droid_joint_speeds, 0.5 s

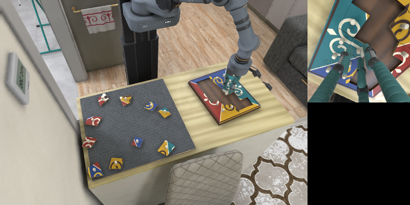R joints -36 4 59 83 -12 45 119, 556 321 47, 0 0 -100, 99 -15 0, 30. Torso joints 887. Base. Camera 1136 -298 921, -56 19 -81, 31 95 0

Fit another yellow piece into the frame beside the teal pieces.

[0.21, 0.09, -0.21, 0.20, -0.02, -0.06, -0.30, 0.66, 0.000, 0.000, 0.000, 0.000]
